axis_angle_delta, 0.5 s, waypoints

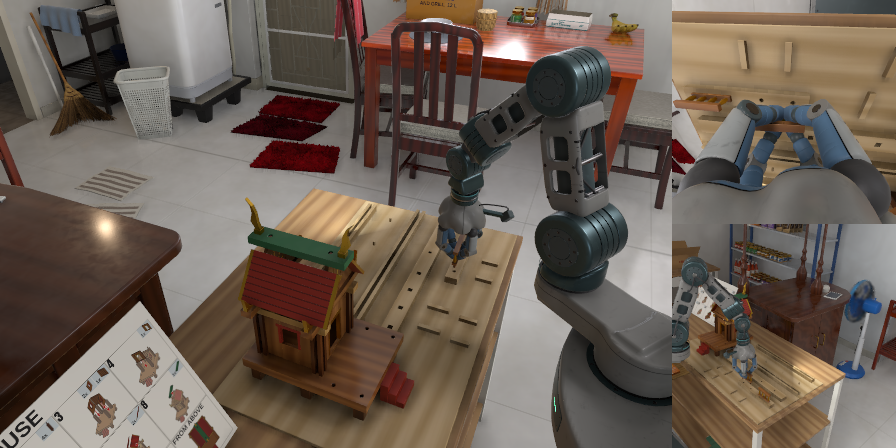R 412 -301 82, 0 -12 -99, 73 68 -8, 2, tips 0 -11 157, 10 0 156, 0 10 157, -11 0 156. Base. Camera 290 747 870, 31 -76 -57, -93 -37 -2

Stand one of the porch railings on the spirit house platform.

position: 2.4 11.8 4.1; rotation: 0.15 -0.09 0.98 23.1; gripper: 0.0; thumb: 0.0 1.5 -0.9; index: -2.0 0.0 -1.3; middle: 0.0 -2.3 -1.5; ring: 2.0 0.0 -1.3
base: 0.0 0.0 0.1
